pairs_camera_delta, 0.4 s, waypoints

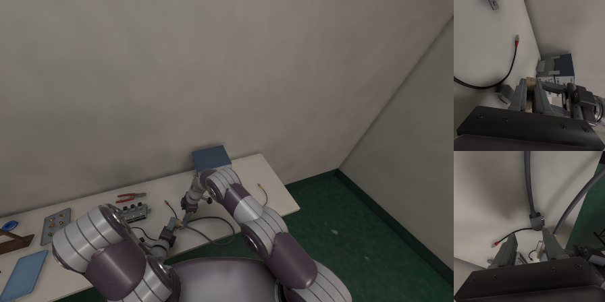R -220 328 827, -42 76 49, 30 63 -72, 52. L -274 357 788, 4 -36 93, 42 -84 -35, 17. Base. Camera 888, 0 -73 -69

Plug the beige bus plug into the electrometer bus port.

R: position x=+1 y=+32 z=+1 rotation rx=+0.8 ry=-0.6 rz=-2.8 grip=-2 | L: position x=+0 y=+0 z=+0 rotation rx=+0.0 ry=+0.0 rz=+0.0 grip=-17 | base forward=+0 left=+0 turn_left=+0.0
